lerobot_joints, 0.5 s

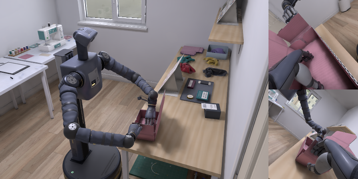R joints 53 53 -69 78 145 -70 -97, 489 -181 99, -6 55 -83, -10 83 56, 34, tips 15 22 124, 21 71 125, 4 71 125, -12 72 122, -28 74 109. L joints 48 28 -62 85 77 -61 -42, 518 38 15, 2 -1 -100, -12 99 -2, 91, tips 15 8 124, 21 -97 126, 4 -100 124, -13 -99 122, -28 -99 105. Torso joints 662. Base. Camera 906 -1247 1085, -31 81 -50, 93 36 -1
{"right_j1.pos": 53.2, "right_j2.pos": 52.6, "right_j3.pos": -69.1, "right_j4.pos": 78.1, "right_j5.pos": 144.7, "right_j6.pos": -69.7, "right_j7.pos": -97.5, "right_grip.pos": 35, "right_thumb_x.pos": 14.8, "right_thumb_y.pos": 22.5, "right_thumb_z.pos": 124.5, "right_index_x.pos": 21.1, "right_index_y.pos": 71.4, "right_index_z.pos": 125.4, "right_middle_x.pos": 3.7, "right_middle_y.pos": 70.8, "right_middle_z.pos": 125.2, "right_ring_x.pos": -12.2, "right_ring_y.pos": 72.4, "right_ring_z.pos": 121.7, "right_little_x.pos": -27.5, "right_little_y.pos": 74.0, "right_little_z.pos": 109.2, "left_j1.pos": 48.2, "left_j2.pos": 28.1, "left_j3.pos": -61.8, "left_j4.pos": 85.5, "left_j5.pos": 77.4, "left_j6.pos": -61.3, "left_j7.pos": -41.8, "left_grip.pos": 95, "left_thumb_x.pos": 15.2, "left_thumb_y.pos": 7.9, "left_thumb_z.pos": 123.9, "left_index_x.pos": 21.0, "left_index_y.pos": -97.3, "left_index_z.pos": 125.5, "left_middle_x.pos": 3.8, "left_middle_y.pos": -99.5, "left_middle_z.pos": 124.0, "left_ring_x.pos": -12.5, "left_ring_y.pos": -99.4, "left_ring_z.pos": 121.9, "left_little_x.pos": -28.0, "left_little_y.pos": -99.1, "left_little_z.pos": 105.1, "t1.pos": 662.2, "forward.pos": 0.0, "left.pos": 0.0, "turn_left.pos": 0.0}

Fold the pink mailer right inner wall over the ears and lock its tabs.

{"right_j1.pos": 51.2, "right_j2.pos": 47.9, "right_j3.pos": -68.5, "right_j4.pos": 80.9, "right_j5.pos": 143.0, "right_j6.pos": -63.8, "right_j7.pos": -95.1, "right_grip.pos": 35, "right_thumb_x.pos": 14.8, "right_thumb_y.pos": 22.5, "right_thumb_z.pos": 124.8, "right_index_x.pos": 21.1, "right_index_y.pos": 70.8, "right_index_z.pos": 125.5, "right_middle_x.pos": 4.4, "right_middle_y.pos": 71.6, "right_middle_z.pos": 125.5, "right_ring_x.pos": -12.2, "right_ring_y.pos": 72.3, "right_ring_z.pos": 121.7, "right_little_x.pos": -27.5, "right_little_y.pos": 73.8, "right_little_z.pos": 109.2, "left_j1.pos": 47.2, "left_j2.pos": 27.7, "left_j3.pos": -62.3, "left_j4.pos": 83.3, "left_j5.pos": 77.5, "left_j6.pos": -60.8, "left_j7.pos": -43.5, "left_grip.pos": 92, "left_thumb_x.pos": 15.2, "left_thumb_y.pos": 4.8, "left_thumb_z.pos": 124.1, "left_index_x.pos": 21.0, "left_index_y.pos": -98.3, "left_index_z.pos": 125.4, "left_middle_x.pos": 3.8, "left_middle_y.pos": -98.4, "left_middle_z.pos": 125.2, "left_ring_x.pos": -12.5, "left_ring_y.pos": -99.6, "left_ring_z.pos": 121.9, "left_little_x.pos": -28.3, "left_little_y.pos": -99.9, "left_little_z.pos": 105.1, "t1.pos": 661.1, "forward.pos": 0.0, "left.pos": 0.0, "turn_left.pos": 0.0}
